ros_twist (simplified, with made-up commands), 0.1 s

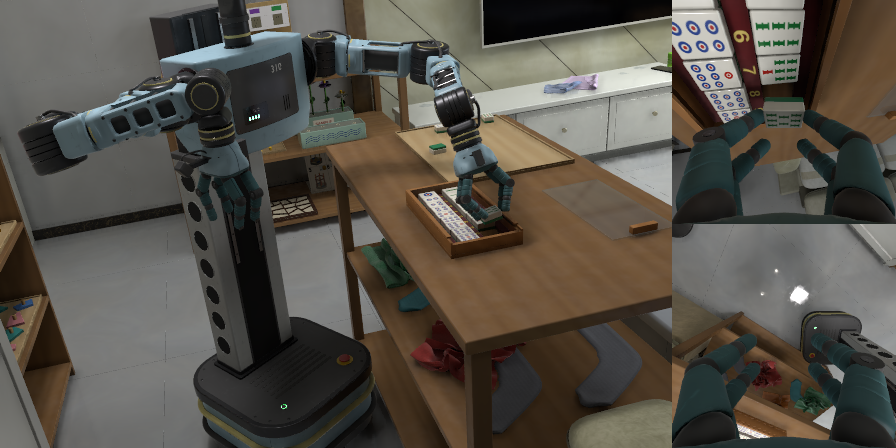R 373 -330 188, 0 0 -100, -100 -1 0, 56, tips 19 -36 131, 19 36 131, -19 36 131, -19 -36 131. L 626 116 72, 44 -11 -89, 57 80 18, 37, tips 18 26 131, 19 -27 131, -19 -23 130, -19 23 131. Base. Camera 1272 -964 648, -65 64 -42, 73 67 -11

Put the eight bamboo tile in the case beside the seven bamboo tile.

right_twist: {linear: {x: 0.000, y: 0.000, z: 0.000}, angular: {x: 0.00, y: 0.00, z: 0.00}}
right_gripper: {position: 0.056}
right_thumb: {thumb_x: 0.000, thumb_y: 0.000, thumb_z: 0.000}
right_index: {index_x: 0.000, index_y: 0.000, index_z: 0.000}
right_middle: {middle_x: 0.000, middle_y: 0.000, middle_z: 0.000}
right_ring: {ring_x: 0.000, ring_y: 0.000, ring_z: 0.000}
left_twist: {linear: {x: -0.001, y: 0.008, z: -0.060}, angular: {x: -0.02, y: 0.01, z: -0.01}}
left_gripper: {position: 0.022}
left_thumb: {thumb_x: 0.000, thumb_y: 0.000, thumb_z: 0.000}
left_index: {index_x: 0.000, index_y: 0.027, index_z: 0.000}
left_middle: {middle_x: 0.000, middle_y: 0.018, middle_z: 0.000}
left_ring: {ring_x: 0.000, ring_y: -0.017, ring_z: 0.001}
cmd_vel: {linear: {x: 0.000, y: 0.000}, angular: {z: 0.00}}
